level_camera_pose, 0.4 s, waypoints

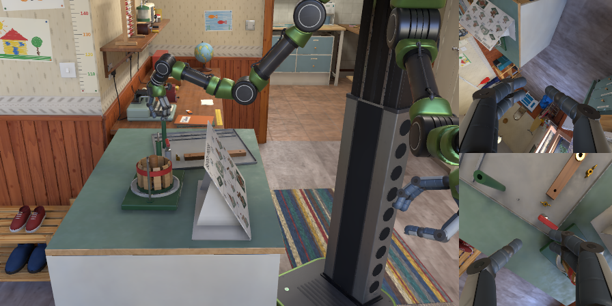R -298 572 1738, 6 100 -5, 81 -8 -59, 42, tips 0 -30 146, 12 29 147, -12 29 147. L 329 395 645, -67 64 37, 13 59 -80, 30, tips 0 24 145, 12 -23 147, -12 -23 147. Base. Camera 790, 1 39 92, 100 -2 0
R426643684506600495581492441042t500500500i500500500m500500500 L582599411433564537513559420030t500500500i500500500m500500500 B500500500

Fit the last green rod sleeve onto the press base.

R422657721505600494564493424042t500499500
